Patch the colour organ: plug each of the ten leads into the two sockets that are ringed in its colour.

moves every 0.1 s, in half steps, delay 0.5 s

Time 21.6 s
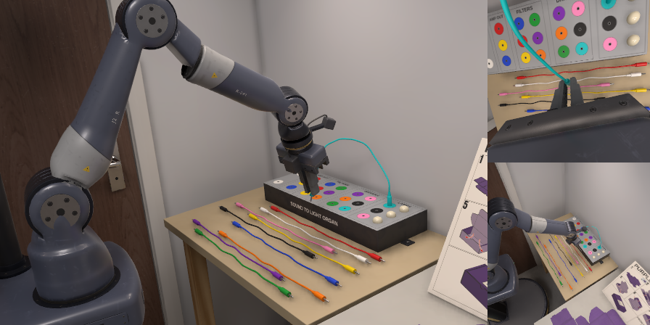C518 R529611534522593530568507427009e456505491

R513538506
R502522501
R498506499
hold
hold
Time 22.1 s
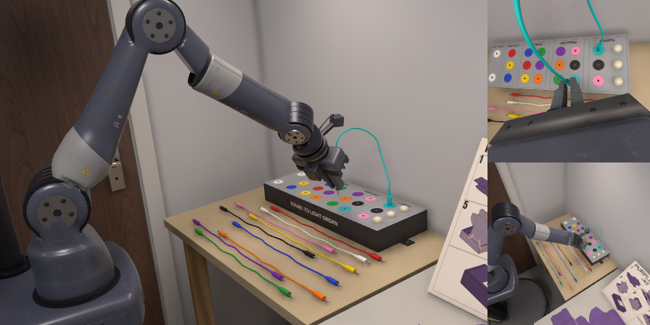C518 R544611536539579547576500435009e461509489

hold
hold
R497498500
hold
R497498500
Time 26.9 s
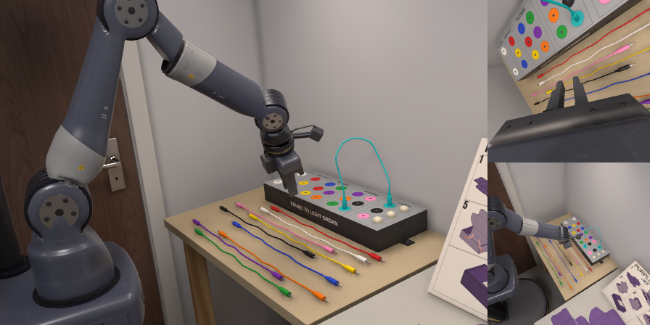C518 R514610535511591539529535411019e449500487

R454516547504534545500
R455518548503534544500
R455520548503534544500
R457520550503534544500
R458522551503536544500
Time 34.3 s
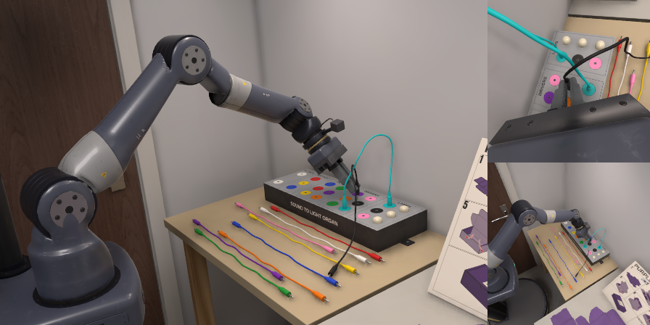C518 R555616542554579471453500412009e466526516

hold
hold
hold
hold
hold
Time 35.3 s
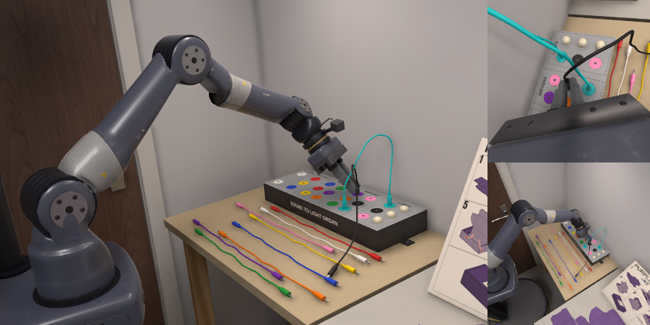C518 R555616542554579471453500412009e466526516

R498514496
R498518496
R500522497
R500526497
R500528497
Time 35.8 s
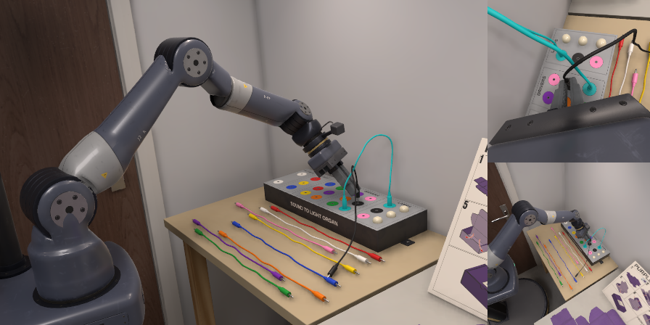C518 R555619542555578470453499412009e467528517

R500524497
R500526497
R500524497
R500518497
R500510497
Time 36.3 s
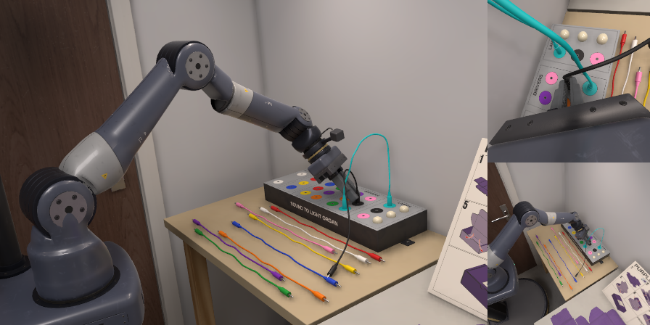C518 R555623542555578470453499412009e468530518

R500504497
R500498497
hold
hold
R498498499500500500500
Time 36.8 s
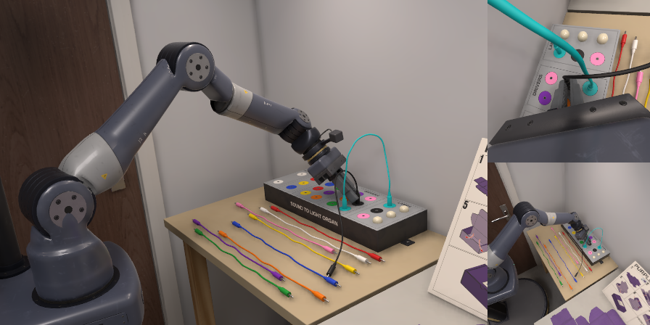C518 R555623542556577469453499412009e468530518

hold
hold
hold
hold
hold
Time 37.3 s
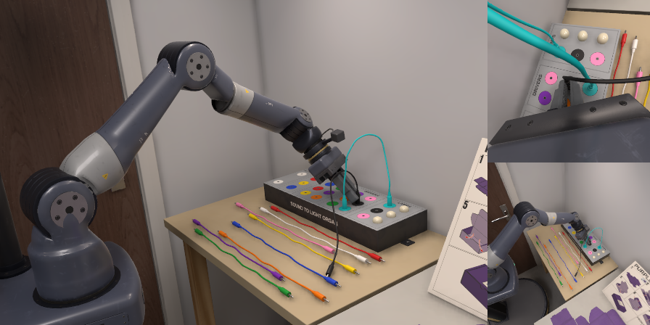C518 R555623542555578470453499412009e468530517

hold
hold
hold
hold
hold
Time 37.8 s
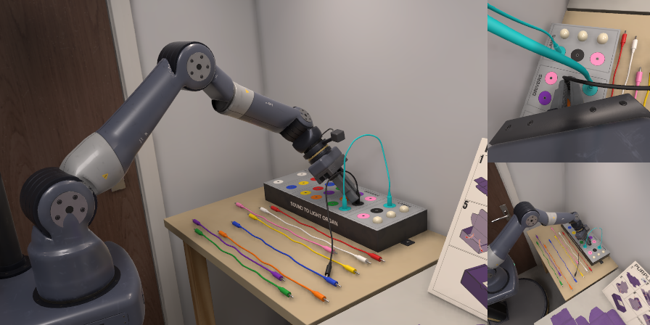C518 R555623542555578470453499412009e468530517

hold
hold
hold
hold
hold
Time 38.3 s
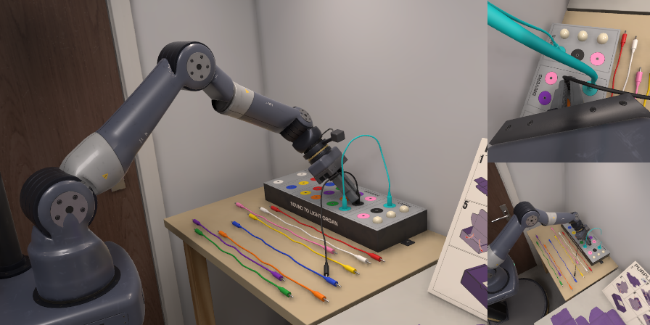C518 R555623542555578470453499412009e468530517

hold
hold
hold
hold
hold
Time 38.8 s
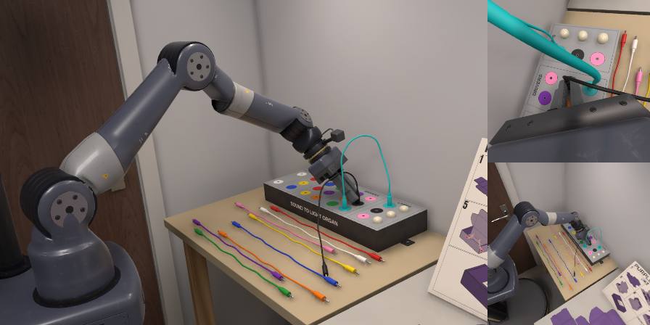C518 R555623542555578470453499412009e468530517

hold
R498498499500500500510
hold
hold
hold
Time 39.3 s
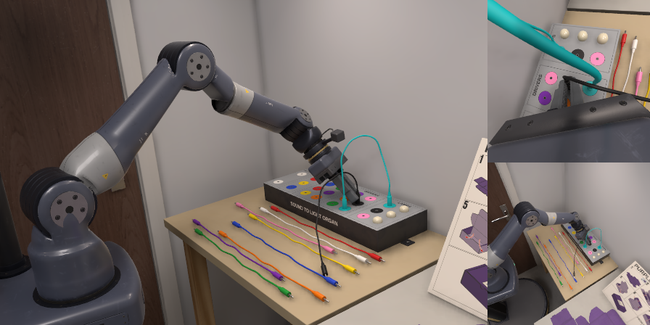C518 R555623542555578470453499412009e468530517

R493492499
R479474506
R465456515499498502500
R452450518498494506500
R448452517493486512500
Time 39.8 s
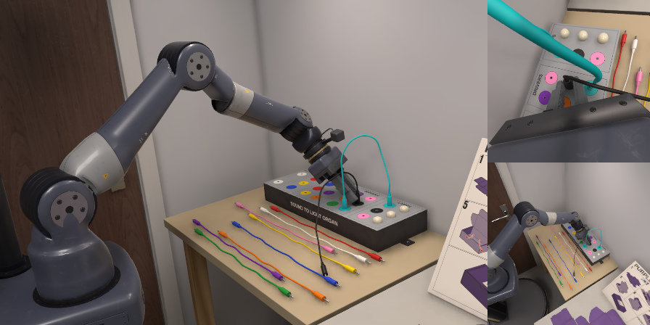C518 R555622543555578470453499412019e468530518

R443454510486474520500
R442456501482466529500
R442458489479462532500
R445462476478460533500
R452470458479460535500
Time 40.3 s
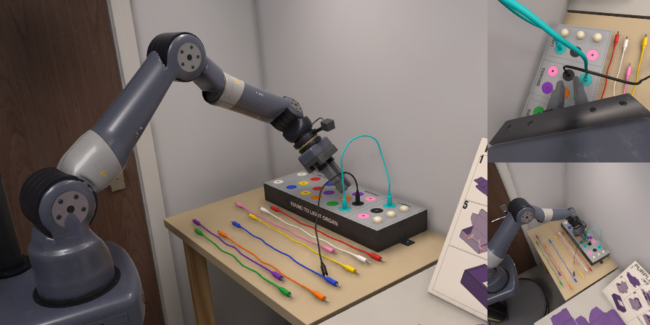C518 R549615545554579470455497411019e462524517

R460478444479458535500
R471486432478458533500
R479492428478458533500
R487496427476458535500
R491500426476460535500
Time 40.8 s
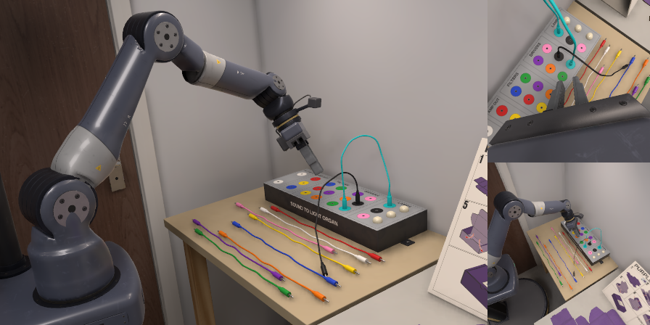C518 R533604545542586471488474404019e453513512

R492506424476460535500
R495510424478458533500
R498512426478458533500
R499516429478458533500
R500522430478458533500
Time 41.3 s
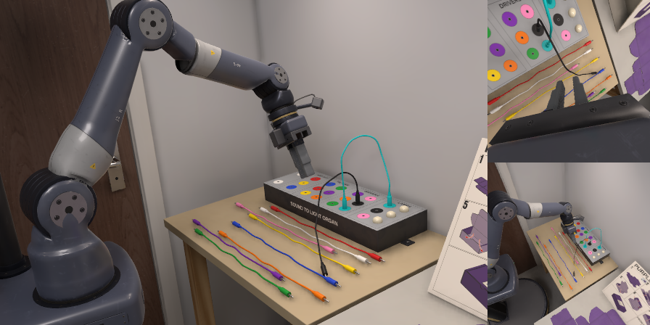C518 R526600527525591466536459416019e451507504

R501526433478458533500
R501534442478458533500
R502546447478458533500
R502556460478458533500
R500562472479462532500
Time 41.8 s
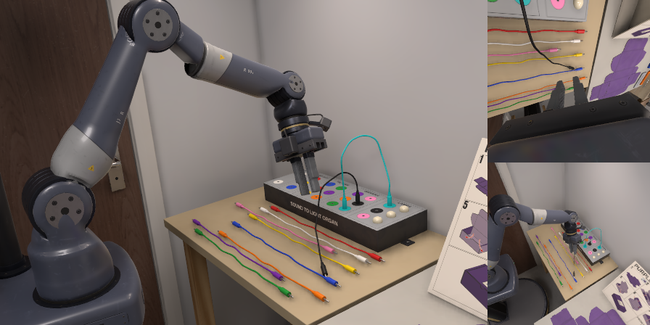C518 R525604508511588454577463448019e456508499

R500566484483468524500
R499564492489476517500
R498556496492488509500
R498544499497496503500
R500524500
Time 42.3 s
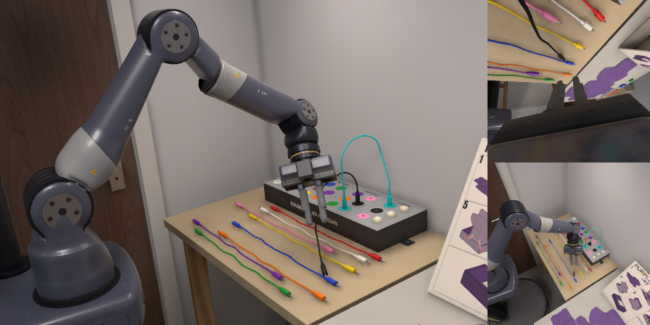C518 R526615493505580440598486489019e464515499

hold
hold
hold
hold
R500504487500504500497
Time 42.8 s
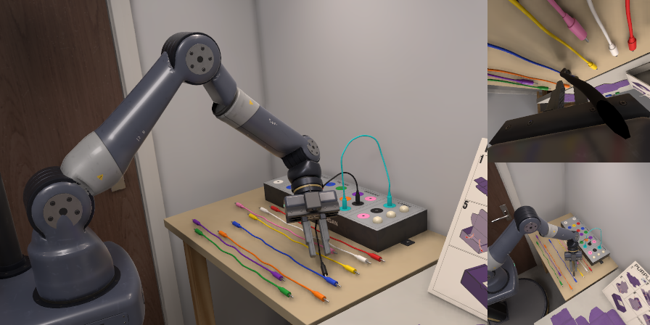C518 R526631491505574433600500508019e472525504

R503510477500508500497
R504516480
R500518487
R498516493
R500510497
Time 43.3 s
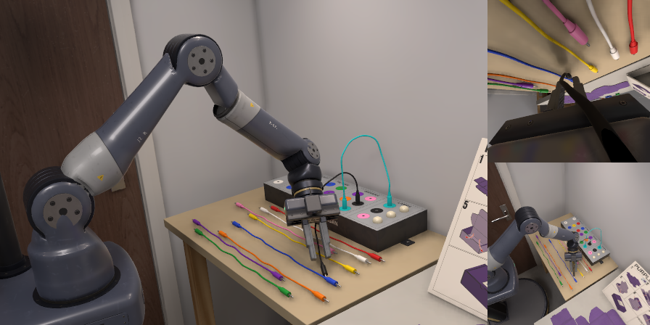C518 R526632491505574433600500508019e473526504

R498504499
hold
R498500499501500498484
hold
hold
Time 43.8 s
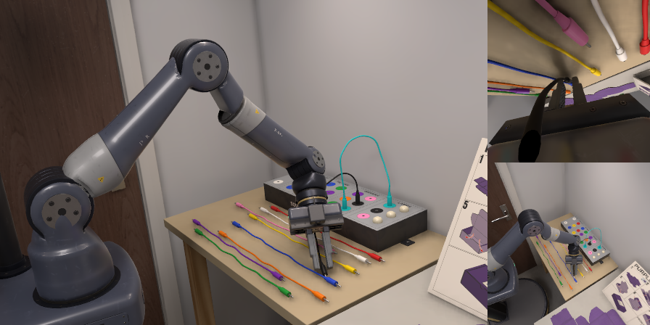C518 R527636487503574433600500504016e476529503

hold
hold
hold
R502476501
R505450504504502498500
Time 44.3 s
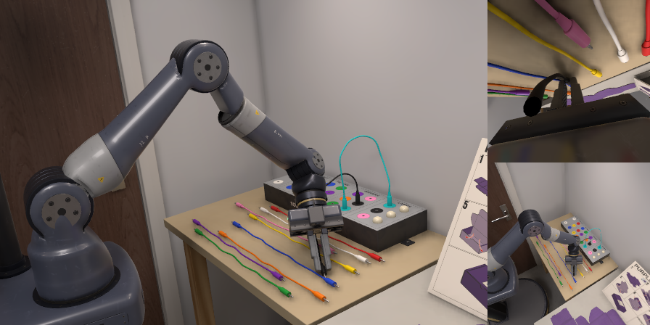C518 R526637487503574433600500504010e476529503

R505438509515508494500
R508434512526514490500
R512436517535520485500
R515438523544524481500
R517444527546524481500
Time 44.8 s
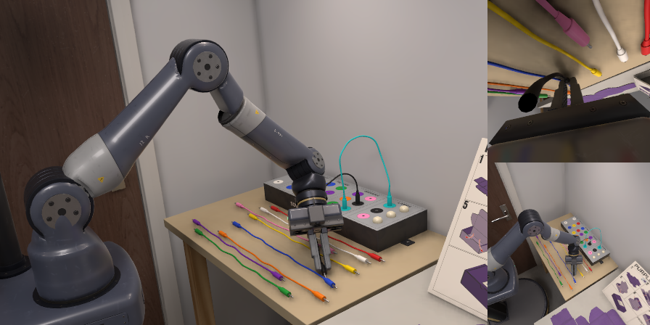C518 R527635487503574433600500504009e475528503

R523444529548524482500
R528450536548524482500
R532456539548524480500
R537466543546524481500
R540474546546524481500
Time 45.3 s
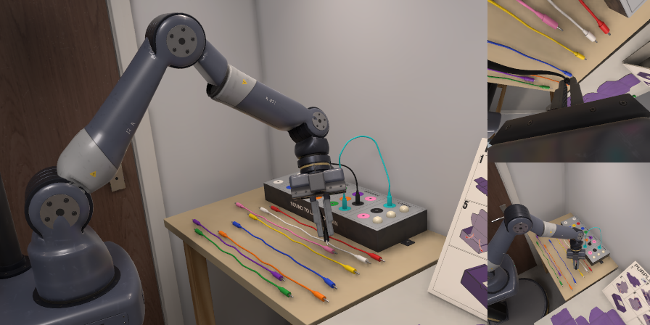C518 R530618492504589454599490488009e466514494

R545486550548524480500
R545496550548524480500
R545504552548524482500
R545510550546524481500
R546518548542522483500
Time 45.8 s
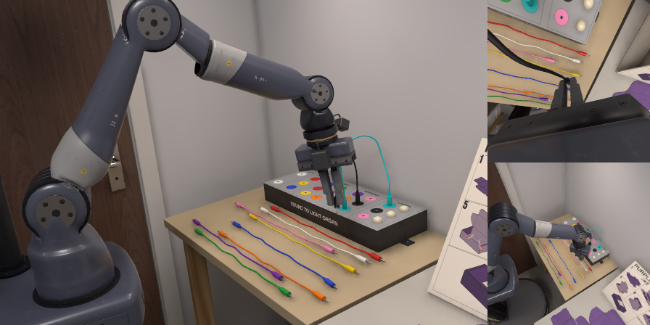C518 R538606502515599495590485460009e459506485

R544524547534516487500
R541530544520510491500
R538536542509504495500
R530538533
R519534518
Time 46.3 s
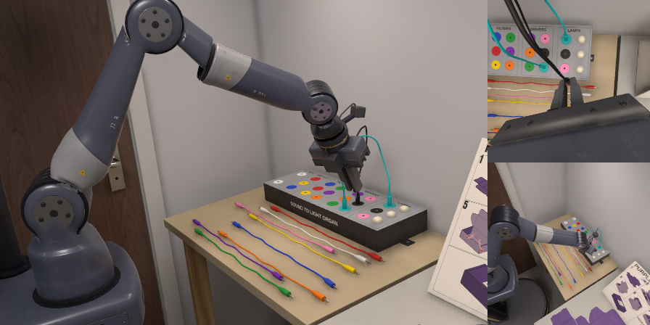C518 R551605516535588532576493435009e461507483

R508520509
hold
hold
hold
hold
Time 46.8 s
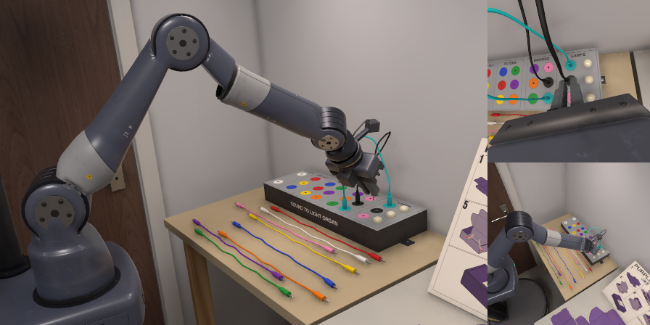C518 R562614528544579543570500428009e471517486

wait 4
R497508500
R497516500500502497500
R498518499
R498512499
R498512499
R498510499
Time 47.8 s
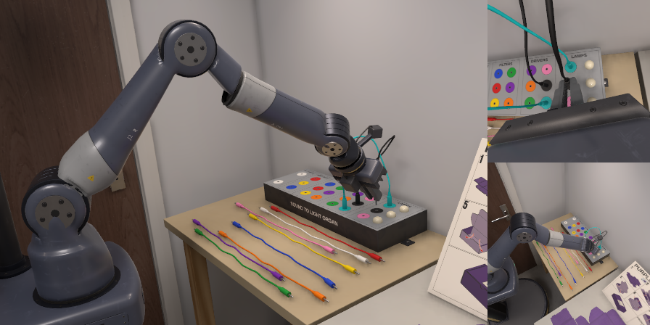C518 R563617529544579543570500428009e473519487

hold
hold
hold
hold
hold
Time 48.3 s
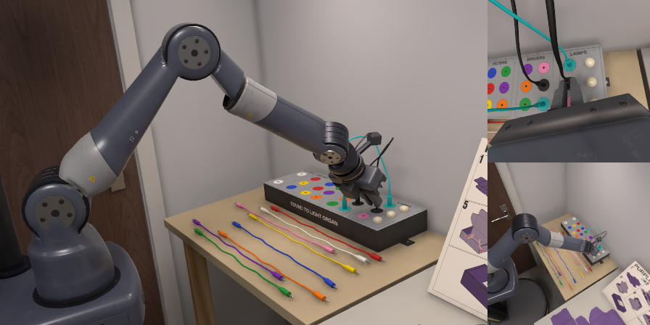C518 R563621529545578543569499428009e474521488

R497502500
R497498500500498500510
R497498500500498500505
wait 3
R498494499
R498492499
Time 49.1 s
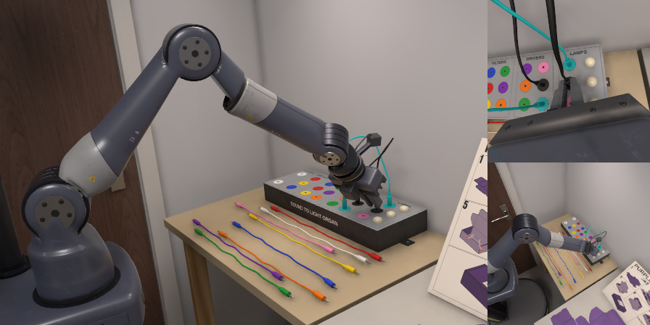C518 R563621529545578543570499428014e474521488

R498492499
hold
hold
R498498499500500500486
hold
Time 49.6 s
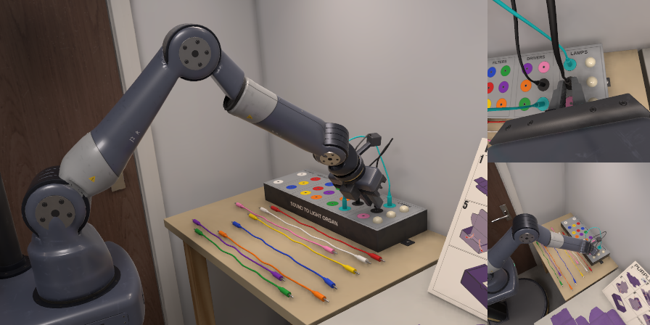C518 R563621529545578543570499428014e474521488

hold
hold
R497500497
R497506497
R497514497
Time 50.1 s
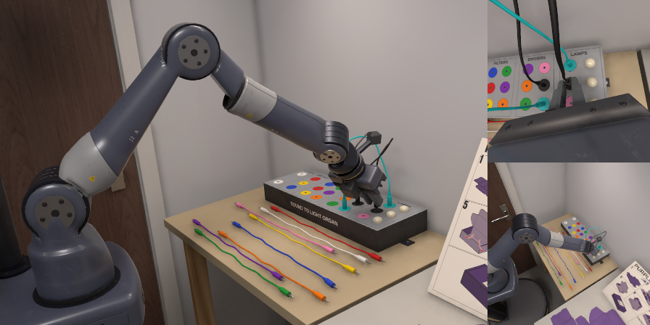C518 R563620529545578543570499428011e474520488

R498524499
R498528499
R497530497
R496534499
hold
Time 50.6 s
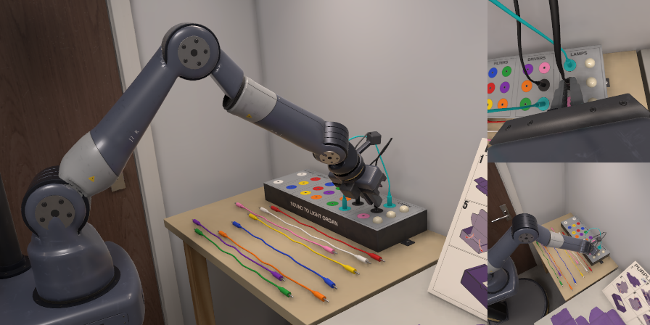C518 R563620529546578543570499428009e474520488

hold
R494518498
R494510498
R494504498
R494498498
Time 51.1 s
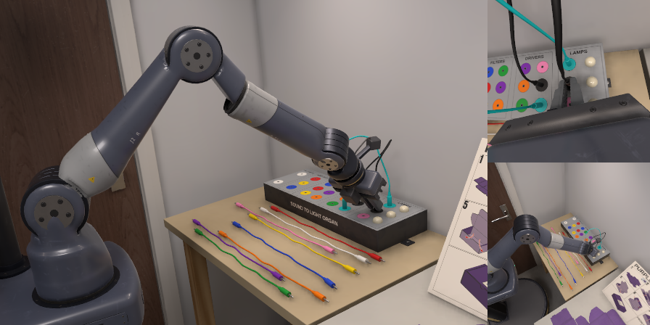C518 R564623529547577544570499428009e476522488

hold
hold
hold
R495498496499500502510
hold
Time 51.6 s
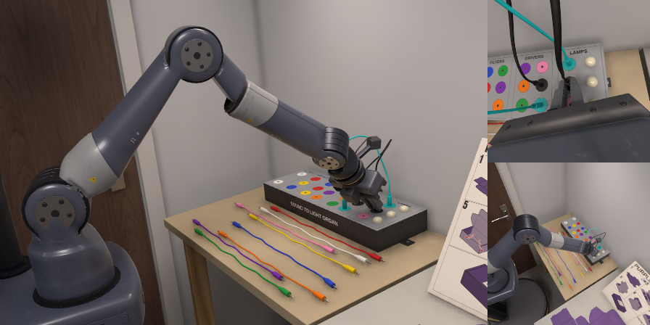C518 R564623529546577543570499428009e475522488

hold
hold
R494488495
R480468486
R464454481502502501500
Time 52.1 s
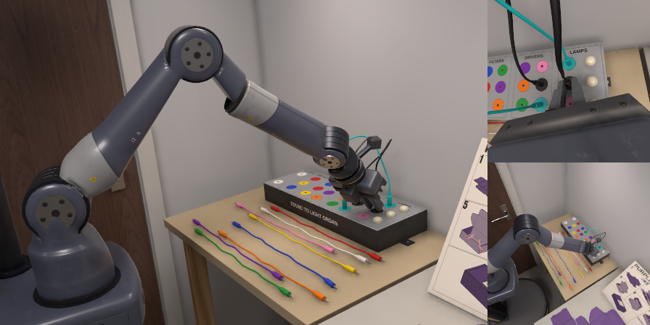C518 R563623529546578543570499428018e475521488

R450452482502506507500
R441462493503512515500
R434470508504522527500
R429480520504530537500
R430490528504532539500
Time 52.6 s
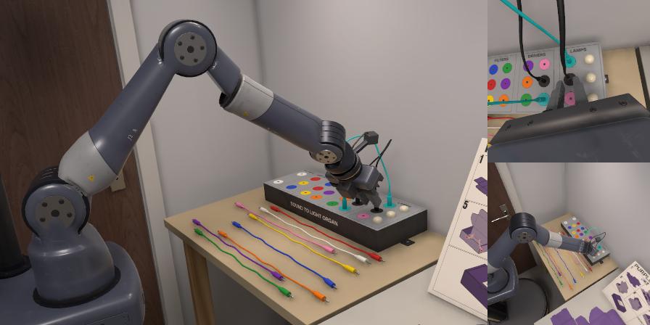C518 R560618527545578543569499428019e473519487

R434498534505532541500
R434504539506534543500
R438506545506536543500
R441510547506536543500
R442512546505534541500
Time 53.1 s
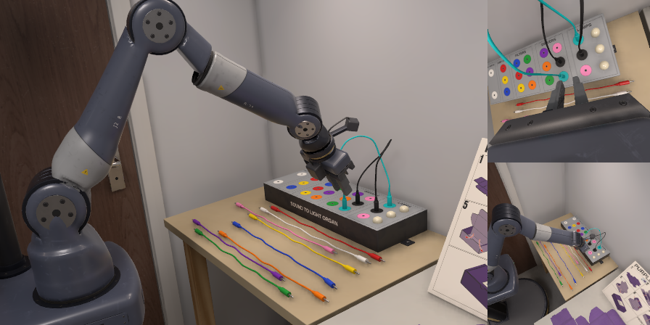C518 R543610529534586537553515417019e461508487

R444512547505534541500
R445512548507534542500
R446514547507534542500
R448516548505534541500
R449516549505532541500
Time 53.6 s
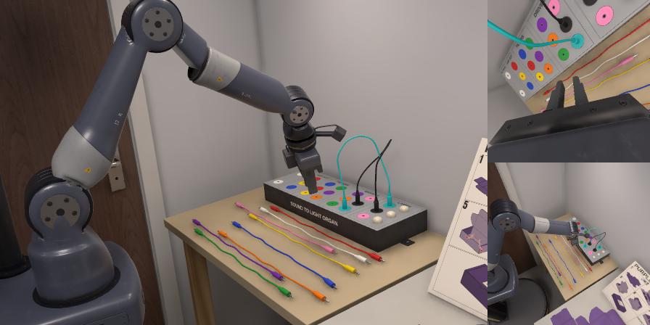C518 R526612540510594534513533406019e458507492

R448518551507534542500
R451518548507534542500
R449520549507534542500
R451520550505534541500
R454520547505534541500
